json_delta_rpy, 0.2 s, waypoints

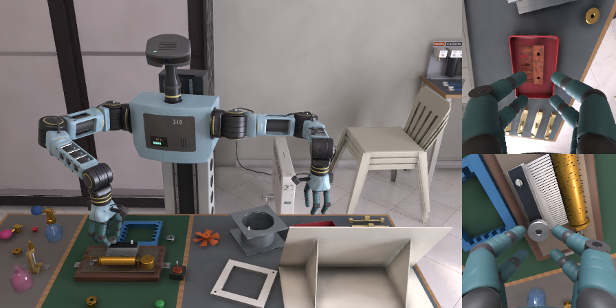R 507 -96 883, -1 0 -100, 98 -20 -1, 33, tips 19 -24 131, 19 25 131, -19 24 131, -19 -24 131. L 275 551 920, 0 0 -100, -94 -35 0, 31, tips 19 23 131, 19 -24 131, -19 -23 131, -19 23 131. Base. Camera 1536 478 1733, -88 -15 -45, -17 99 0

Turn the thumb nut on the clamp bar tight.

{"right": {"position": {"x": 11.1, "y": 1.6, "z": -0.5}, "rotation": {"roll": 0.2, "pitch": -0.4, "yaw": 36.0}, "thumb": {"thumb_x": 0.0, "thumb_y": -0.6, "thumb_z": 0.0}, "index": {"index_x": 0.0, "index_y": 0.2, "index_z": 0.2}, "middle": {"middle_x": 0.0, "middle_y": -0.1, "middle_z": 0.0}, "ring": {"ring_x": 0.0, "ring_y": -0.3, "ring_z": 0.1}}, "left": {"position": {"x": 0.1, "y": 0.1, "z": -0.1}, "thumb": {"thumb_x": 0.0, "thumb_y": -0.4, "thumb_z": -0.1}, "index": {"index_x": 0.0, "index_y": 0.3, "index_z": 0.4}, "middle": {"middle_x": 0.0, "middle_y": 0.1, "middle_z": 0.0}, "ring": {"ring_x": 0.0, "ring_y": -0.5, "ring_z": -0.1}}, "base": {"forward": 0.1, "left": 0.0, "turn_left": 0.0}}
